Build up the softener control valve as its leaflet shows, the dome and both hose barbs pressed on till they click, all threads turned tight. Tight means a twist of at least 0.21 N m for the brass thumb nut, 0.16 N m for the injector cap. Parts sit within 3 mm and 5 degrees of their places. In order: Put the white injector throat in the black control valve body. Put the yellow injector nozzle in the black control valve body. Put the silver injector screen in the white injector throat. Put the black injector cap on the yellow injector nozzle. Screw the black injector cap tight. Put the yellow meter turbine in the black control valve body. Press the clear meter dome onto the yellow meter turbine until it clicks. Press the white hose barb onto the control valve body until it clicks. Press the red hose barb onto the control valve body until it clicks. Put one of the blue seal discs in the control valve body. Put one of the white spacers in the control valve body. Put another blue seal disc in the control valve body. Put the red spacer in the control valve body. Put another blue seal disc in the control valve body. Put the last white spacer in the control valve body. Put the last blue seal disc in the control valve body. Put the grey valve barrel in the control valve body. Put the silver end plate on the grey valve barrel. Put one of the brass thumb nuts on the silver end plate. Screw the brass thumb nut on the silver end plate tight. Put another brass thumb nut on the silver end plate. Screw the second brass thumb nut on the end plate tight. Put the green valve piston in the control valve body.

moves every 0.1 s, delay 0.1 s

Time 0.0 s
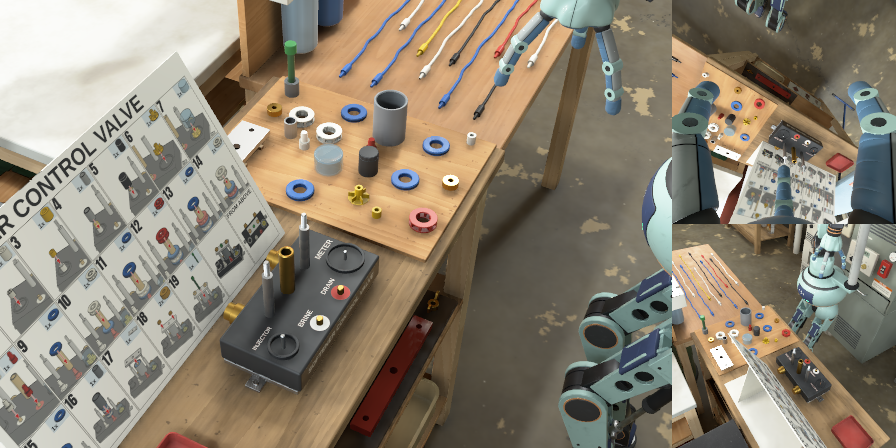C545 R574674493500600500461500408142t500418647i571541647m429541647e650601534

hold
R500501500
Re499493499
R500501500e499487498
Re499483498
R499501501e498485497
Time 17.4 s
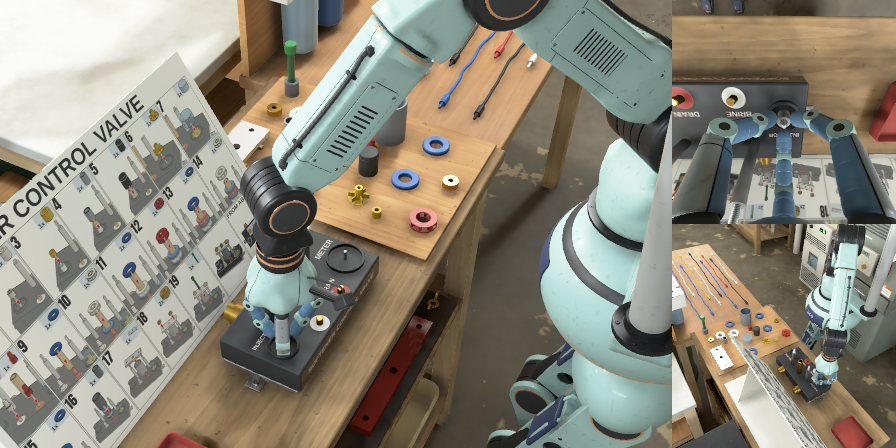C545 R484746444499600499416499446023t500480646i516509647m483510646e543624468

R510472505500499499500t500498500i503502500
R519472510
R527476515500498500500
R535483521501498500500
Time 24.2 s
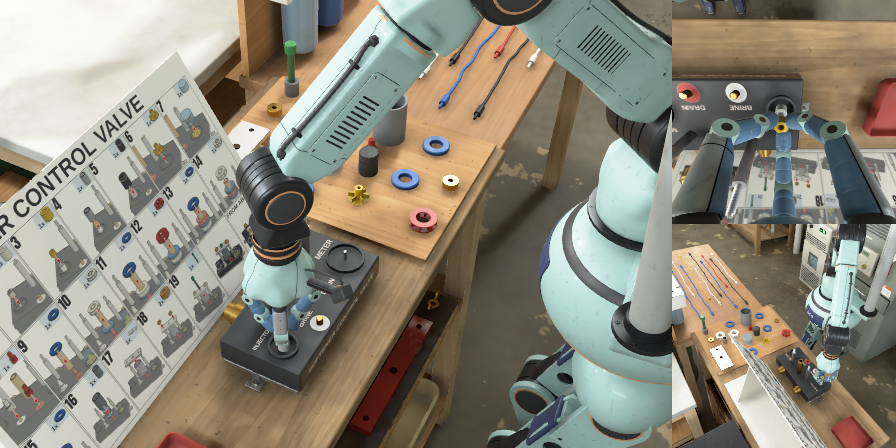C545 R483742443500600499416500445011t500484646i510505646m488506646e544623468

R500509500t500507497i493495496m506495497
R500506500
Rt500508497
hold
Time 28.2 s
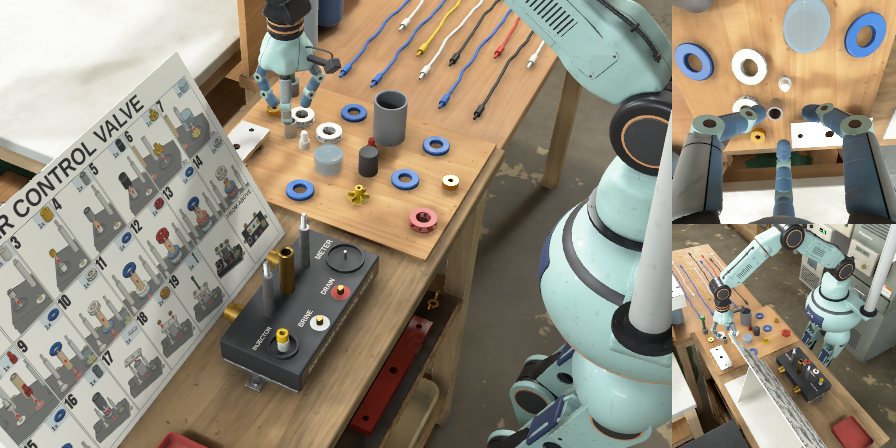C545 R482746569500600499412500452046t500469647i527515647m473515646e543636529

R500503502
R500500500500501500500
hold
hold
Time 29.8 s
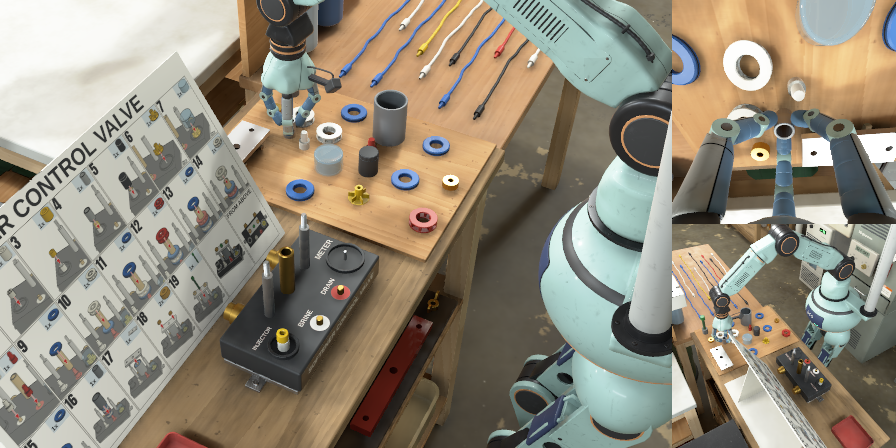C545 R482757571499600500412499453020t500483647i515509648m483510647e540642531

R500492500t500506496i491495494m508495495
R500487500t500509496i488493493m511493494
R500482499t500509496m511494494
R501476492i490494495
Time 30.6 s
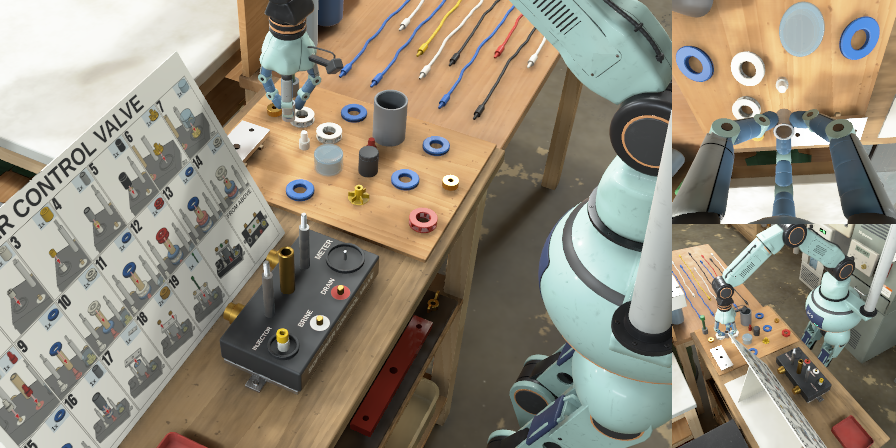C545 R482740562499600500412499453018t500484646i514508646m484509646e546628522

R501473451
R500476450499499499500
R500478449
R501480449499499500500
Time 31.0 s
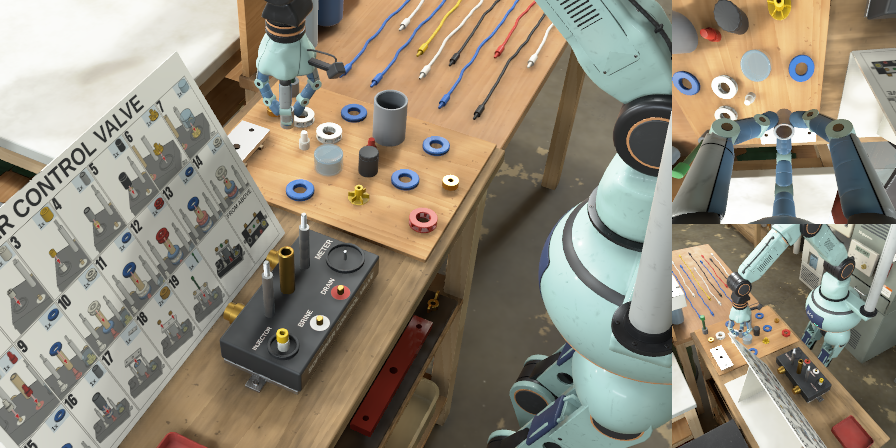C545 R483729540500600501413500451018t500484646i514508646m484509646e551618510

R501481448
R501483448499499500500
R501484448499499499500
R500485447499498499500
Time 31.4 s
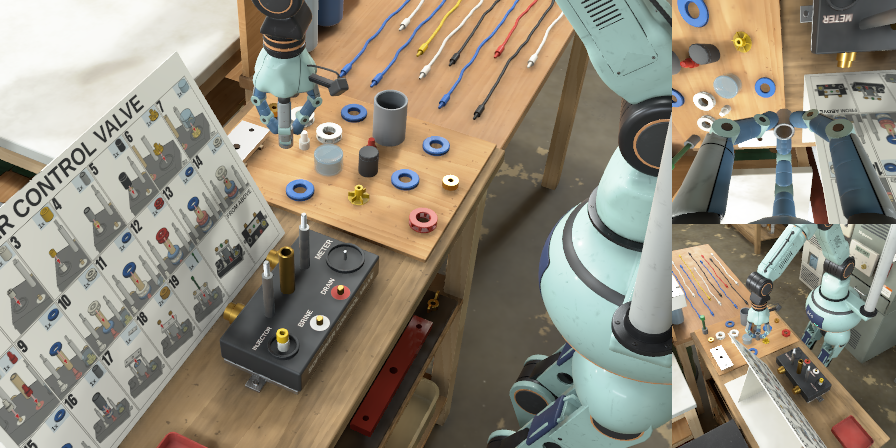C545 R483722521499600501413499450018t500484646i514508646m484509646e555613502

R500487447
R501490447
R500491446499499500500
R500493445
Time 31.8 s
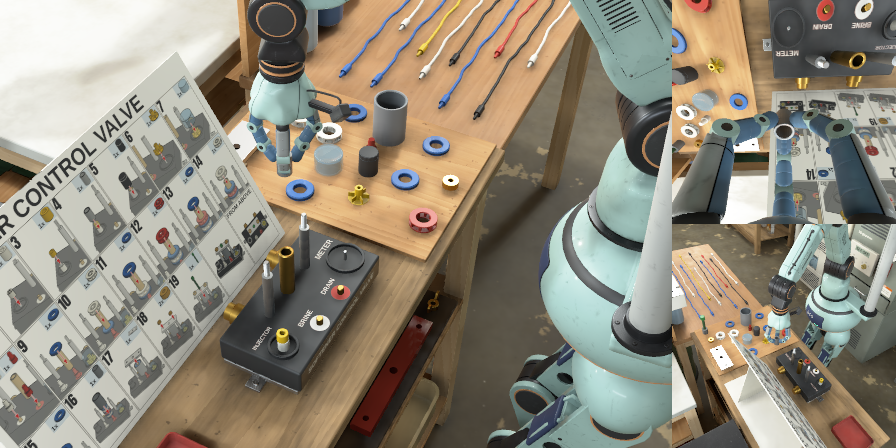C545 R484716497500600500414500449018t500484646i514508646m484509646e558609493

R500495446500499500500
R501499446500499500500
R501503446499498500500
R500508448
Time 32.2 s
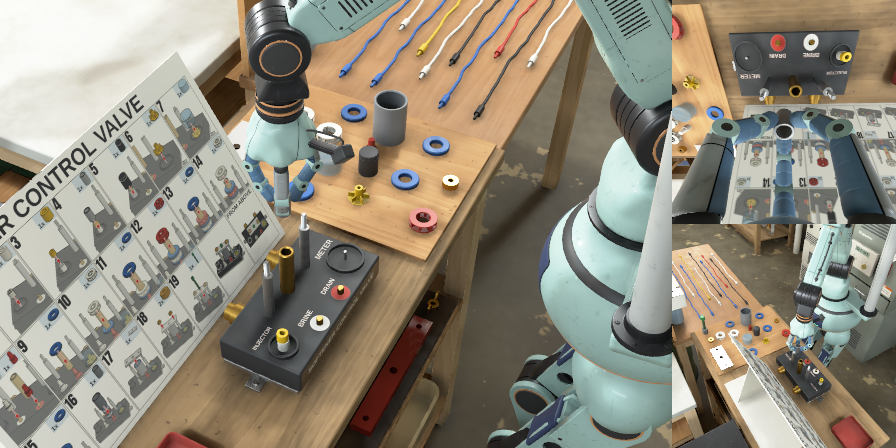C545 R484714474499600501415500447018t500484646i514508646m484509646e559608484

R500513453
R500518460
R501524466499499500500
R500529475
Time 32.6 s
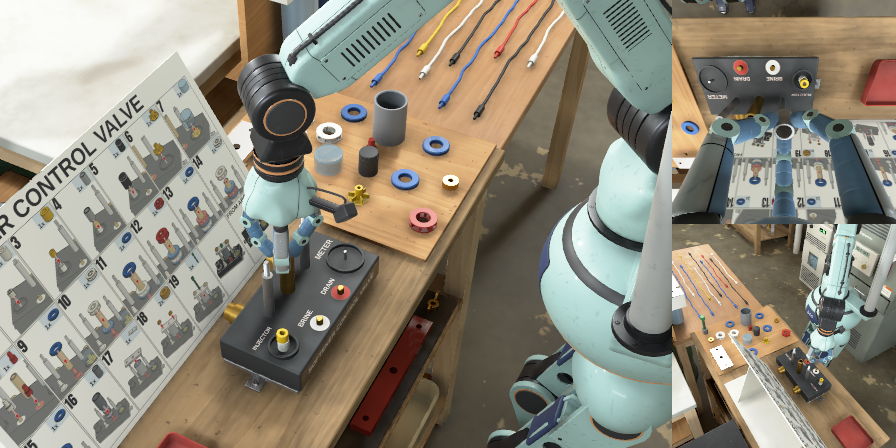C545 R484719453500600501416500446018t500484646i514508646m484509646e555612476

R500531483
R500529490
R500523495
R500513498
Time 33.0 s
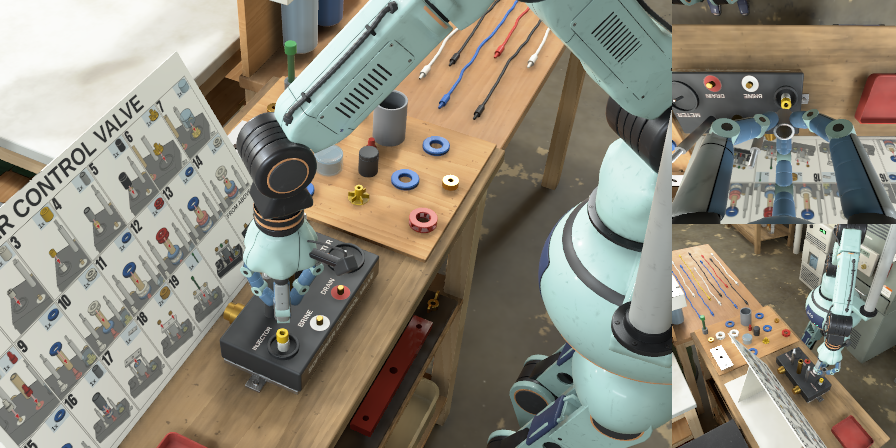C545 R484732445500600500416500446018t500484646i514508646m484509646e549617470

hold
R501501500
hold
hold
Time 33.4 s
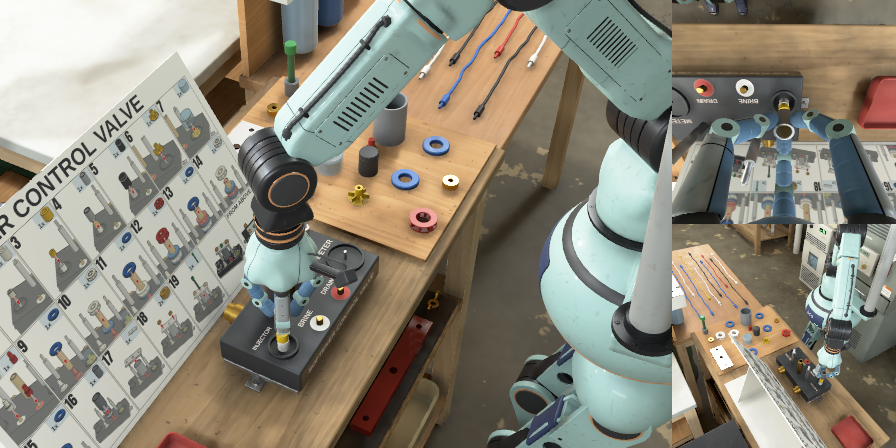C545 R484735444500600500416500446018t500484646i514508646m484509646e548619470

R499503500
R499506501500500499500
R500507501
R500505500
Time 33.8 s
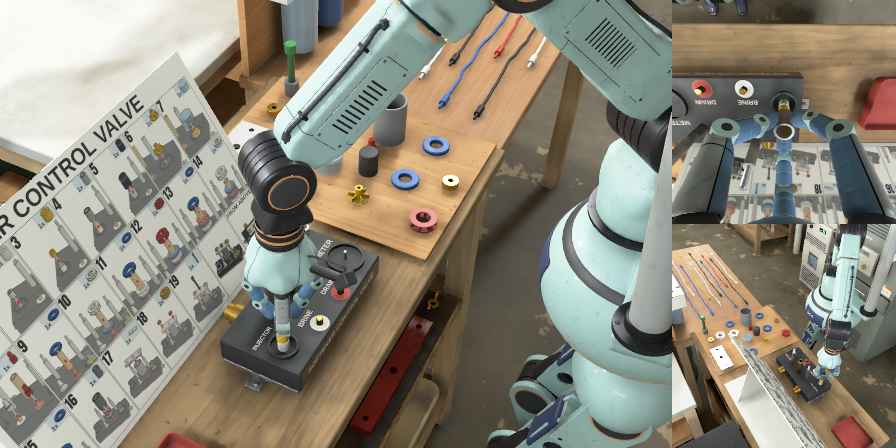C545 R484737444500600500416500446018t500484646i514508646m484509646e547620469

R500506500
R500506500
R500504500
hold
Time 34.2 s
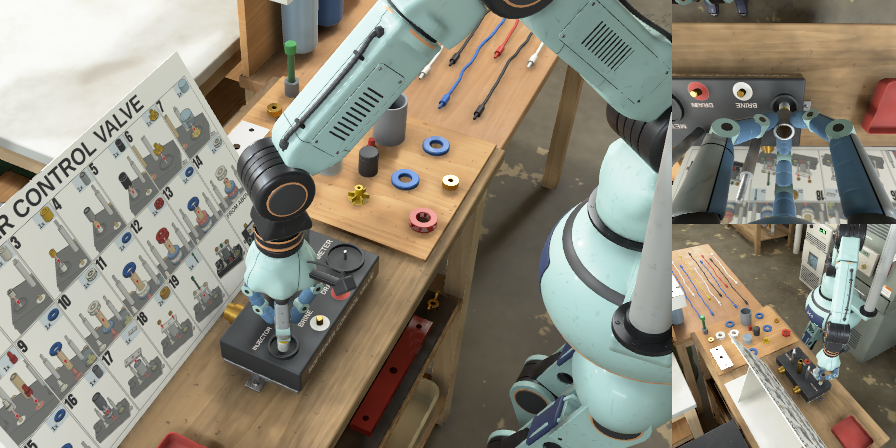C545 R484739444500600500416500445018t500484646i514508646m484509646e546621469

hold
R500508500
R500515500
R500516500
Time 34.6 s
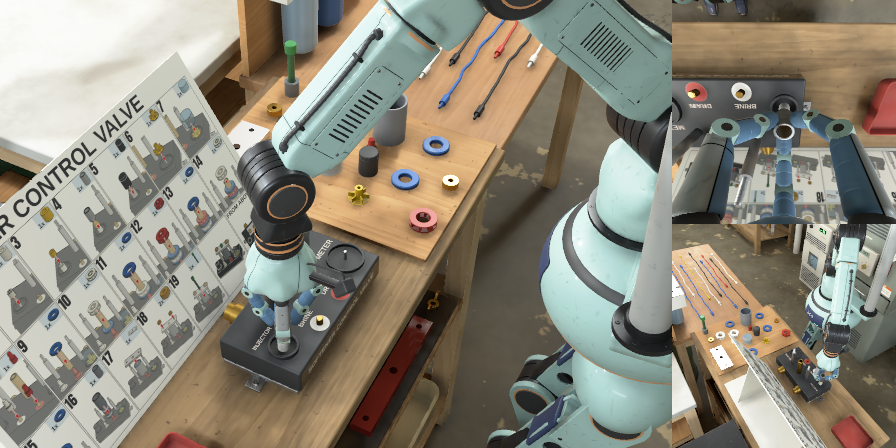C545 R484741444500600500416500445018t500484646i514508646m484509646e545622469

R500514500
R500508500
hold
R500500500
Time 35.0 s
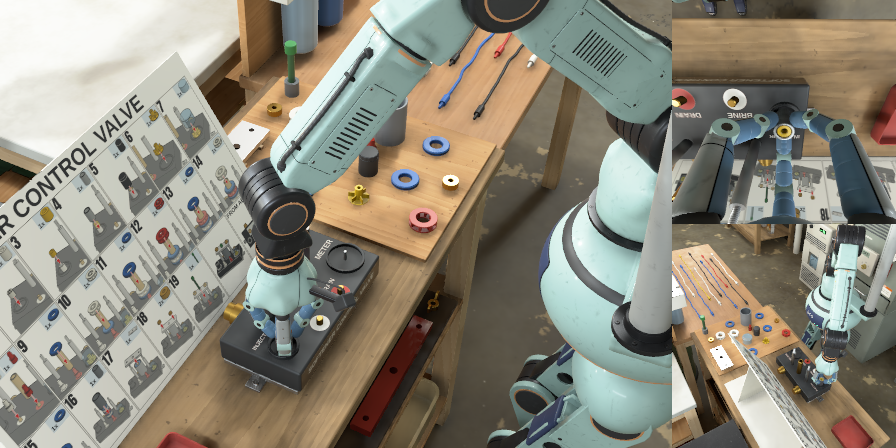C545 R484747444501600500416500445018t500484646i514508646m484509646e542624468

hold
Rt500506497i493495496m507495496
R500499500t500502499i497498499m503498499
R500498500t500499500i501501500m499501500
R500495500t500497500i503502500m497502500
R500492500t500495500i504503500m496503500
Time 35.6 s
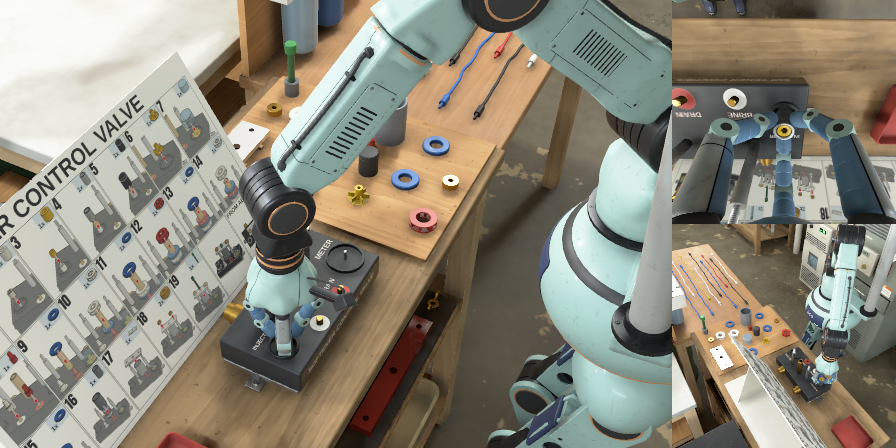C545 R484746444500600500416500446020t500483646i515509647m483510646e543624468

R500489500t500482500i516509500m485509500
R500486500t500482500i516509500
R500481500i513507500m490506500
R500476500t500495500i506503500
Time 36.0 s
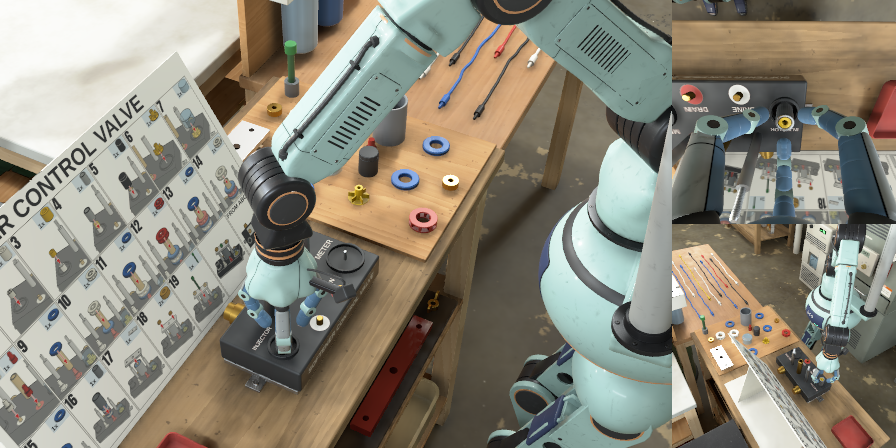C545 R484741444500600500416500446051t500466647i528516647m471517646e546621469

R501469503
R502463507
R505464515
R507468522
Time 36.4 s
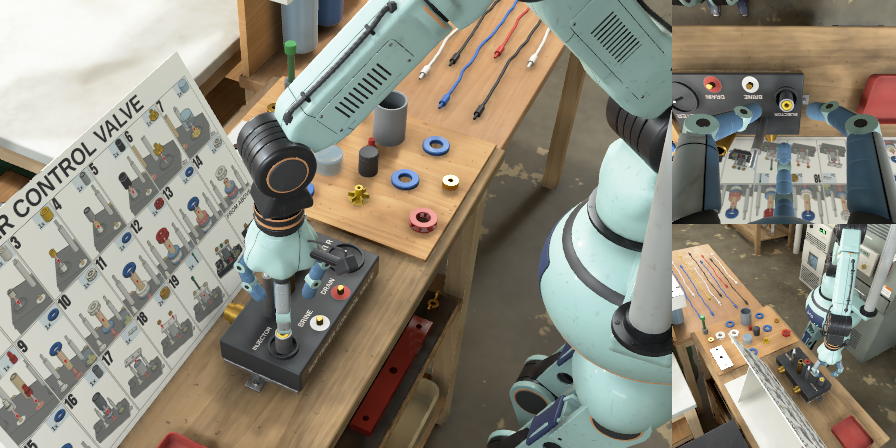C545 R484729445500600500416500446057t500464647i531518647m469518646e551616471

R509474530
R511480537
R514487544
R516493548
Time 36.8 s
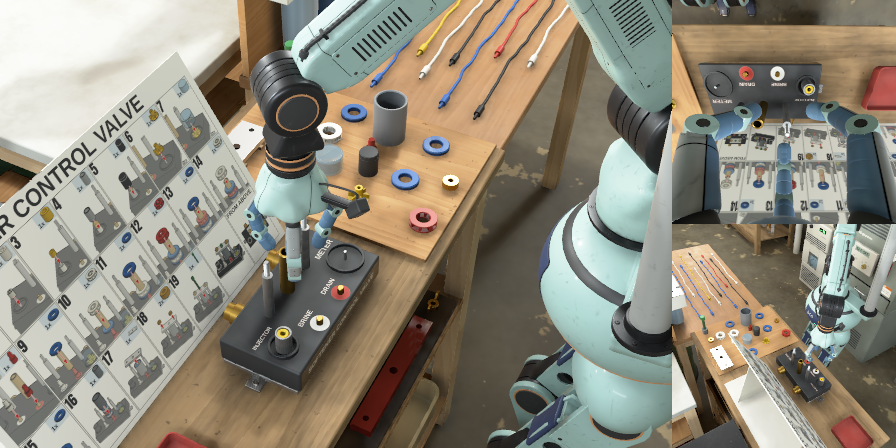C545 R489716461500600499416500445057t500464647i531518647m469518646e561607481

R516499550
R516503551
R516507552
R516509552
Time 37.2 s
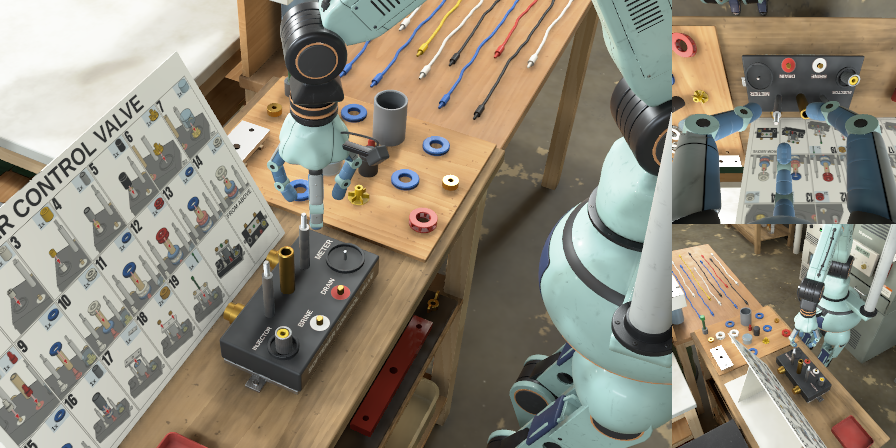C545 R495716480500600499416500446057t500464647i531518647m469518646e566604487

R516512551501500500500
R515514550
R515516550
R516518550
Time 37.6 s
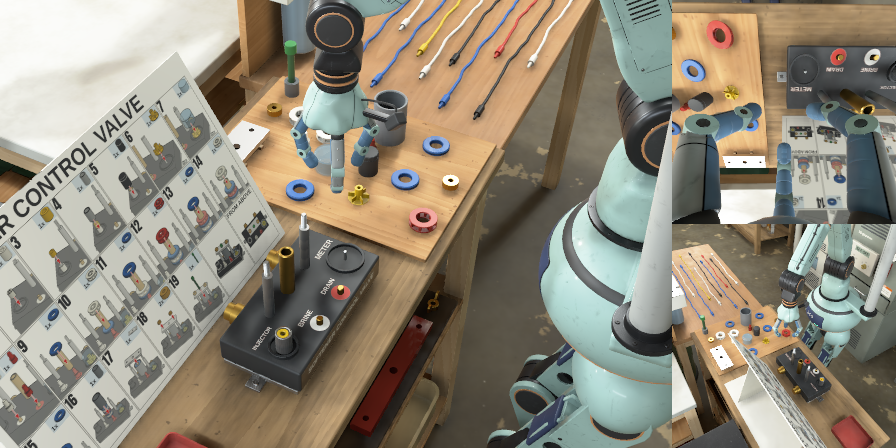C545 R503721505500600499416499445057t500464647i532518647m469518646e569603497

R515520549
R515521548
R515523548
R514524546
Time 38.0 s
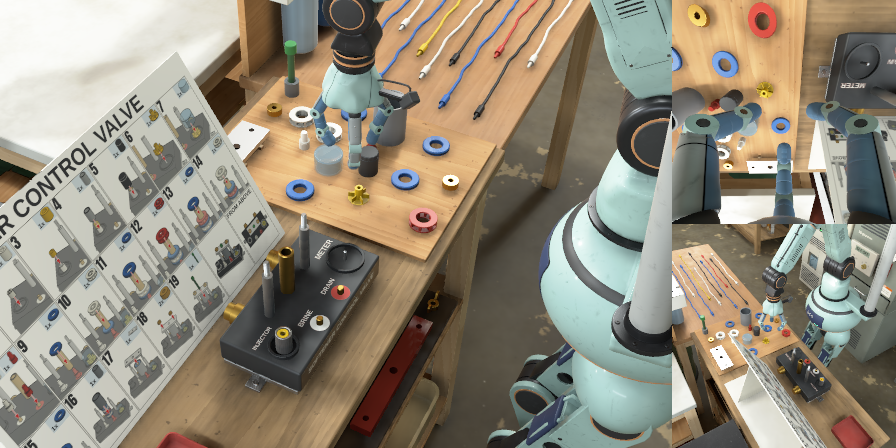C545 R509729524500600499416500445057t500464647i532518647m469518646e567605503

R513527544
R512528540
R509526530
R505521518
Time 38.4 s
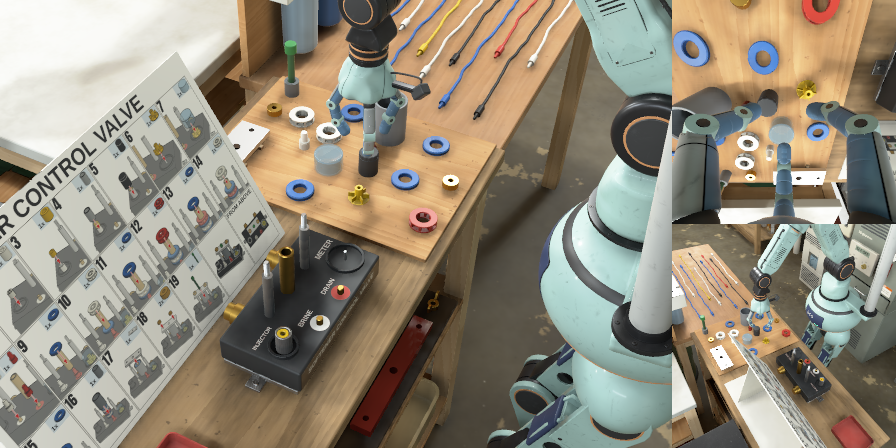C545 R515740543500600499416500445057t500464647i532518647m469518646e562611514

R502512507
hold
R500500500
hold
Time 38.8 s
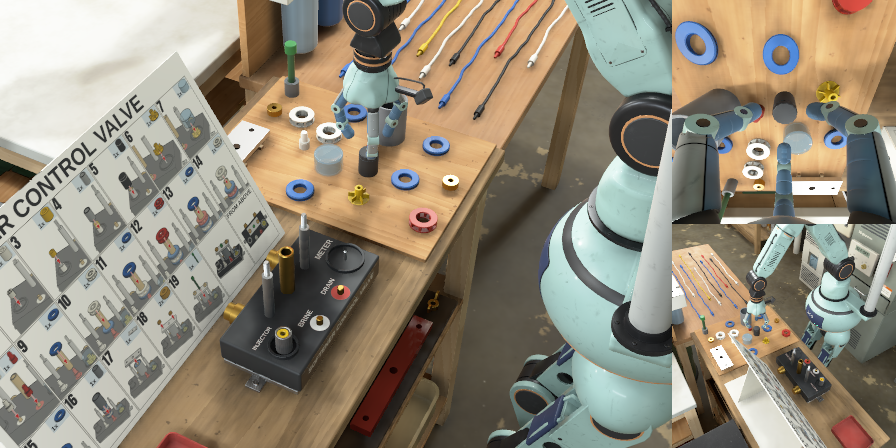C545 R516746547500600500416500445057t500464647i532518647m469518646e560614518

hold
hold
R500506499500500501500t500505500i495498500m504498500
R500513498
R501515499t500505500i495497500m504498500
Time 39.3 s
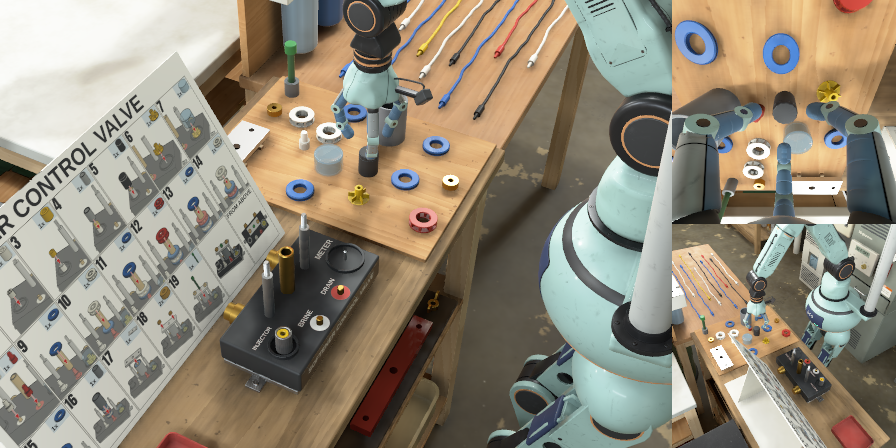C545 R516747547500600500416500445056t500464647i531518647m469518646e559614518

R500512500t500505500i495497500m504498500
R500509499t500505500i496497500m504498500
R500507499t500505500i495497500m504498500
R500504500t500505500i495497500m504497500
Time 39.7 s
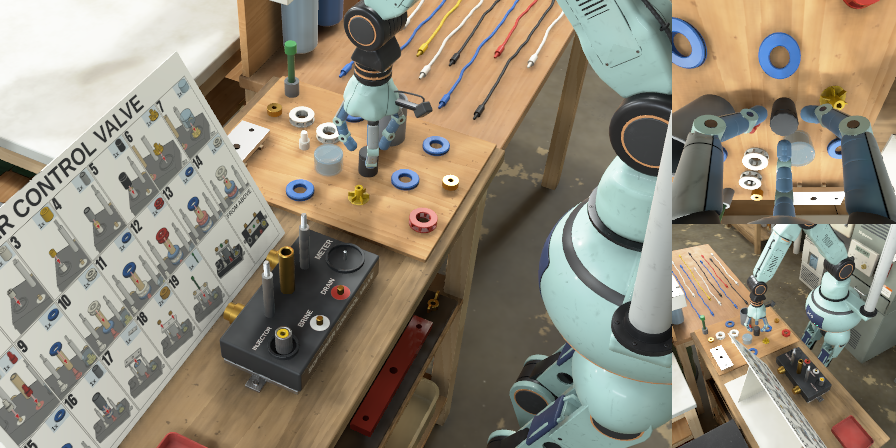C545 R516752547500600500416499445043t500471647i525514647m474515646e556617520

Rt500505500i495497500m503497500
Rt500505500i495497500m504497500
Rt500505500i495497500m504498500
R500499500t500499500i500500499
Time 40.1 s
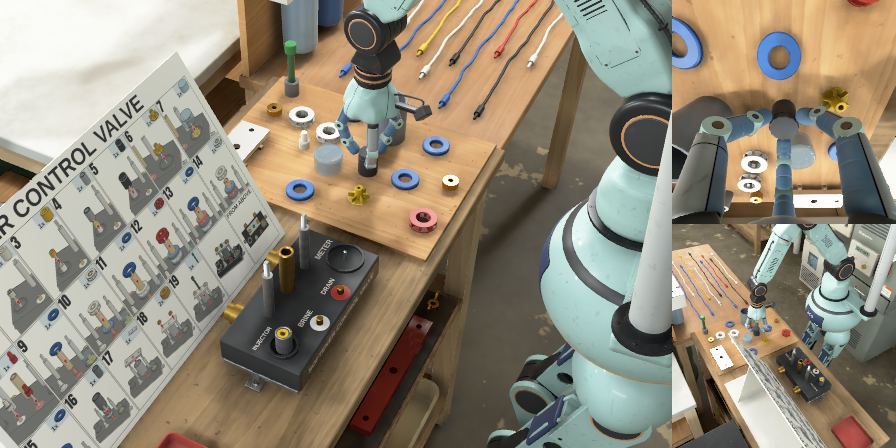C545 R516753547499600500416499445032t500477647i520512647m478512646e556618520

R500496500t500503499i495497498m503498499
R500492500t500507497i490494495m508496496
R500486500t500510496i487493494m510494495
R500482498t500508497i490494496m508496497
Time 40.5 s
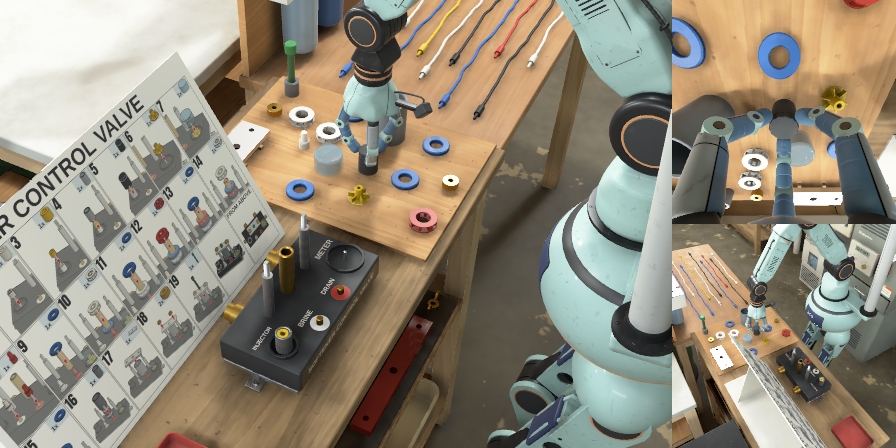C545 R516751547499600500416499445030t500477647i519511647m479512646e558616519

R500479490500499500500m507496497
R500476479i491494496
R499476467500498500500
R498477458500497500500
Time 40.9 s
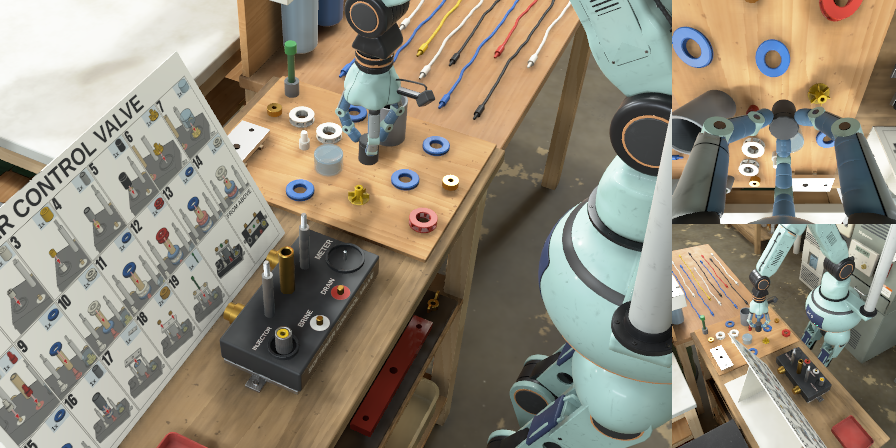C545 R516743543499600500417499445029t500478647i519511647m479511646e562611514

R496480453500497499500t500509497i489493495m510495496
R495482452499497499500t500510496i488492494m511494495
R493483452499496500500i487492494
R492484452499496500500
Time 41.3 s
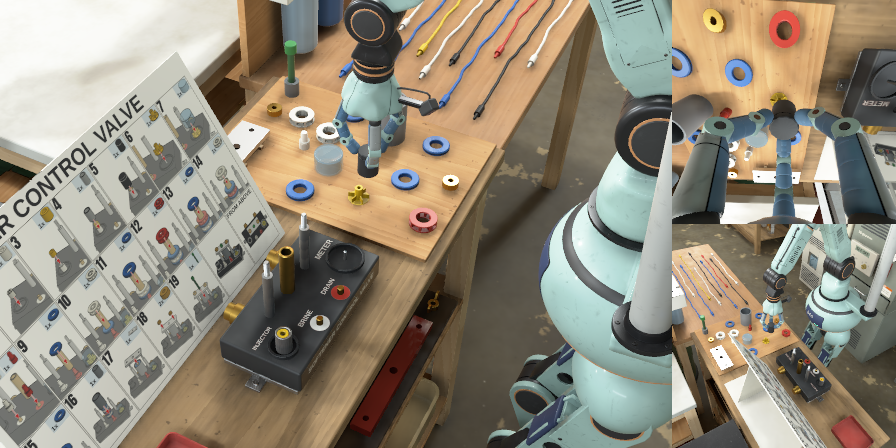C545 R514733520500600501420500440029t500478647i519511647m480512646e569604501

R490485451499496500500
R489487451499496500500m512494495
R486488451499497500500
R485489452499497500500
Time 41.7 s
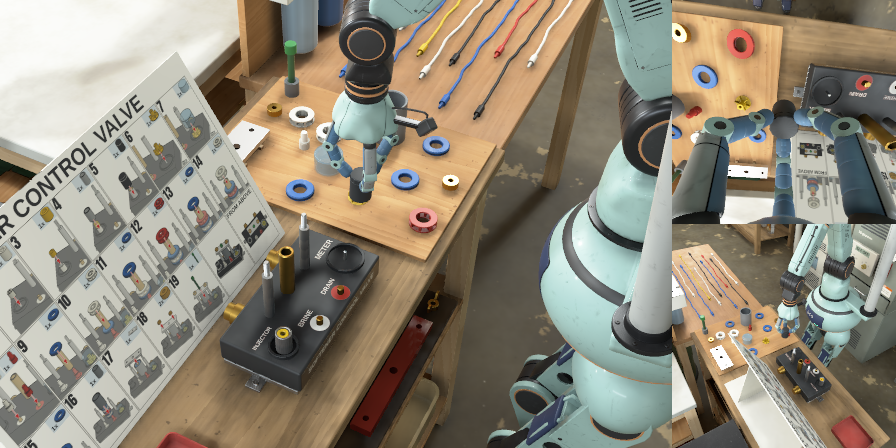C545 R511727502499600501423500436029t500478646i519511647m479511646e571602495

R483490452499496500500
R482491453499496500500
R480493452499497500500
R478495453499497500500
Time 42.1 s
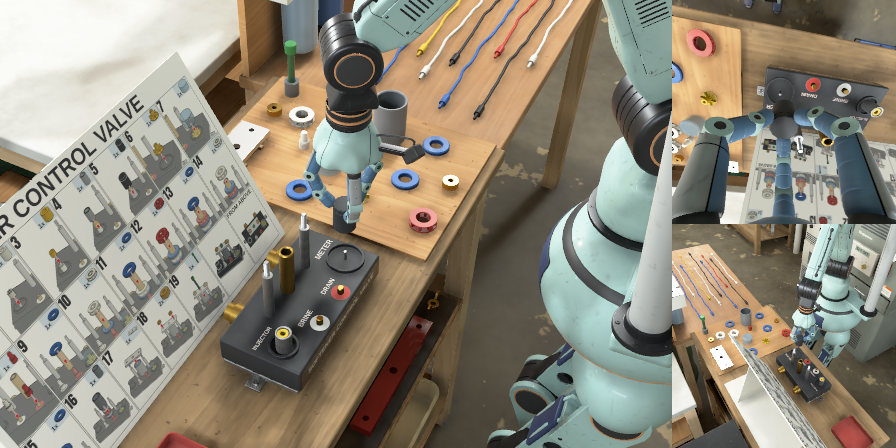C545 R504722481499600501426500432029t500478646i519510647m479511646e570602488

R476498454499496500500
R475500455499496500500
R474504456499497500500
R475508460499497500500
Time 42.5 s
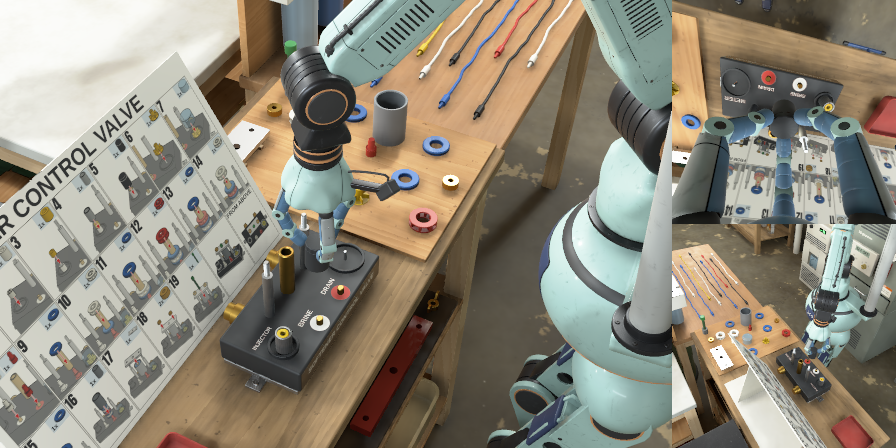C545 R493721458500600501430500428029t500478646i519510647m479511646e559609477

R479514468499497501500
R483518476499498501500
R489520485
R494518492
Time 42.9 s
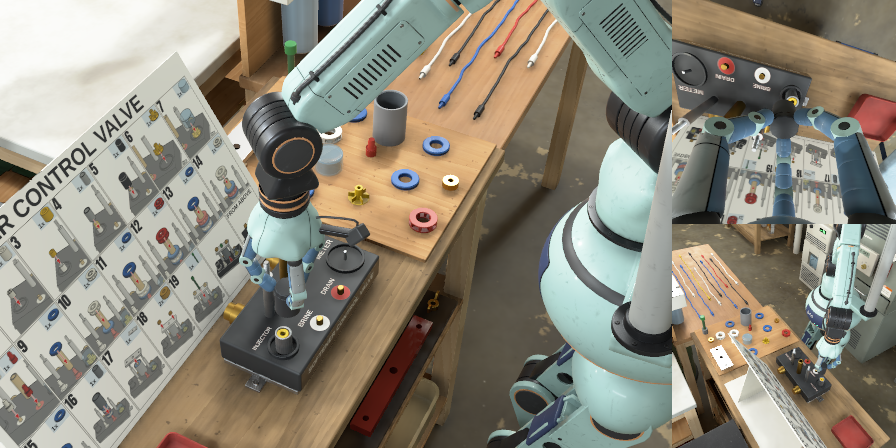C545 R485726446500600500433500426029t500478646i519510647m479511646e552615472

R498511497500499501500
hold
hold
hold
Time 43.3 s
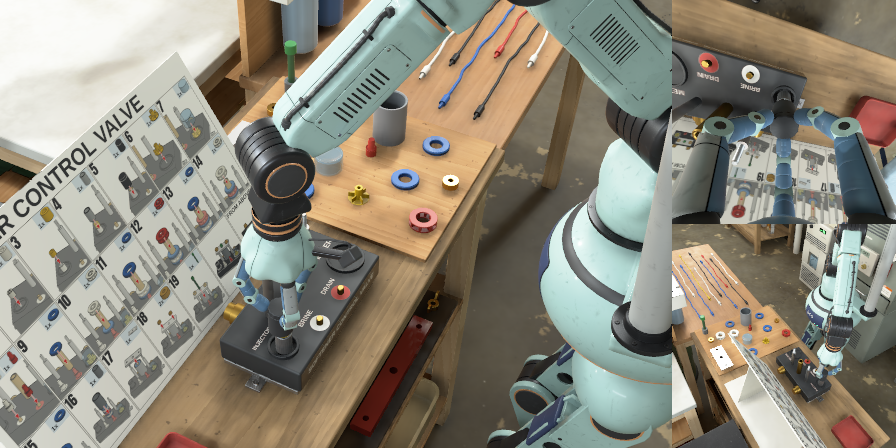C545 R483732444499600500433500425029t500478646i519510647m479511646e549618470

R501502501499500500500
R501504501
R501505501
R500505500
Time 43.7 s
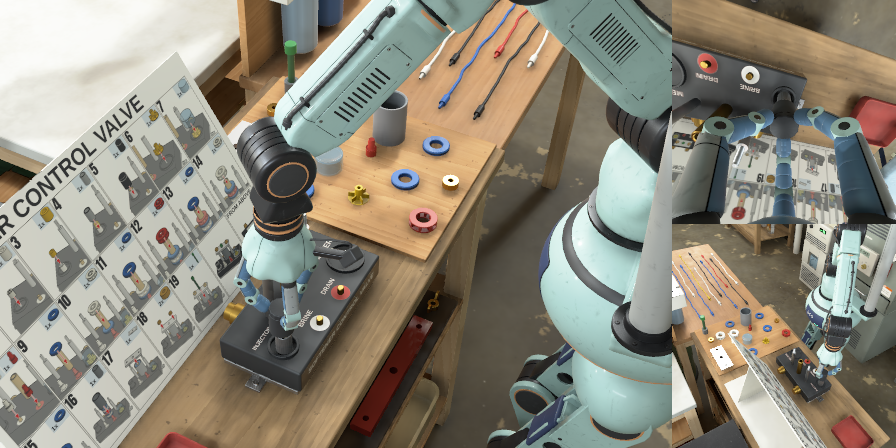C545 R484732444499600499433499425029t500478646i519510647m479511646e549618470

R500506500
R500506500
hold
R500501500i487494494
